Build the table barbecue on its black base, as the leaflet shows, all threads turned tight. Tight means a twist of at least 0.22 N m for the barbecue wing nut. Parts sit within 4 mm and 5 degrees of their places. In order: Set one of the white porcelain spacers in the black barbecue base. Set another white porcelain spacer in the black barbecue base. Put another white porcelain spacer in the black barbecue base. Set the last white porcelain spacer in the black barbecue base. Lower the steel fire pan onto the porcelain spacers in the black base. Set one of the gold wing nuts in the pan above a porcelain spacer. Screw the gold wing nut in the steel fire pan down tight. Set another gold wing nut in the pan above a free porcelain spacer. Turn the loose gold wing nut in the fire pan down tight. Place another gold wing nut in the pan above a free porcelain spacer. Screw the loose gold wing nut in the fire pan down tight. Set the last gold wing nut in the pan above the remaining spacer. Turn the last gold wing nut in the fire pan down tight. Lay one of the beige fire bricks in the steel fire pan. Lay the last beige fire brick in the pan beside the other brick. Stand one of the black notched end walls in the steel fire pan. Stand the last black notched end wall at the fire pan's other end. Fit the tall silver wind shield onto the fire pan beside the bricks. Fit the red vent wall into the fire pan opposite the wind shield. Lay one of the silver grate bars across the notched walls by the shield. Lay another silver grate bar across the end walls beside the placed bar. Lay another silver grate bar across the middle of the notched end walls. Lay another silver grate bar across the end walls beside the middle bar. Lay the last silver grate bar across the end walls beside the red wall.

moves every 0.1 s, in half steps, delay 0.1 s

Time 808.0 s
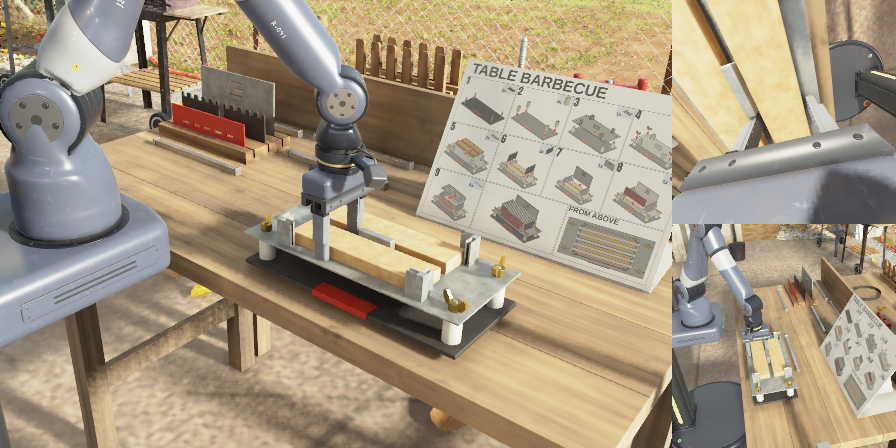C527 R502633483499600500436500423060e457502481

hold
hold
R498474500
R498448502
R496440511
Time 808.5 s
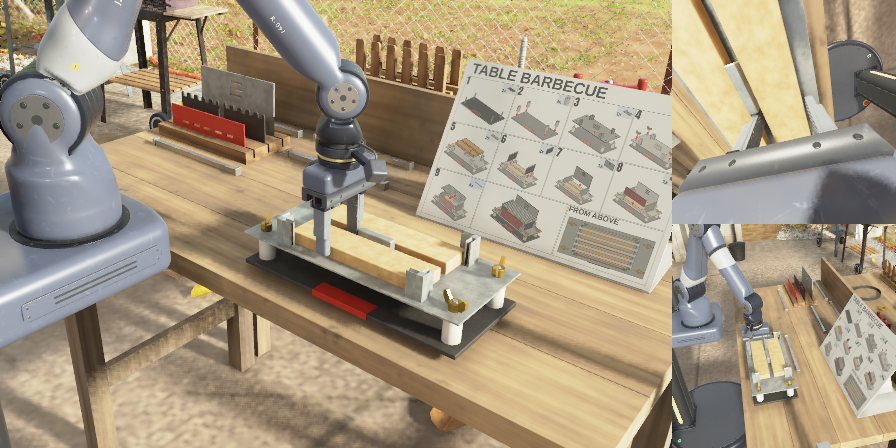C527 R502630483499600500436500423060e456501481

R491446527500500500466
R483450548
R474454568
R468456590
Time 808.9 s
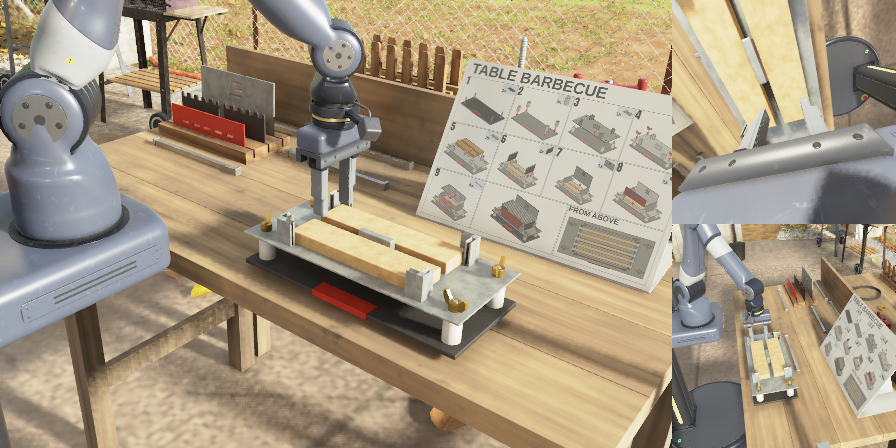C527 R499618491500600500436500423042e445495483

R464462603
R460466612
R459470614
R462476613
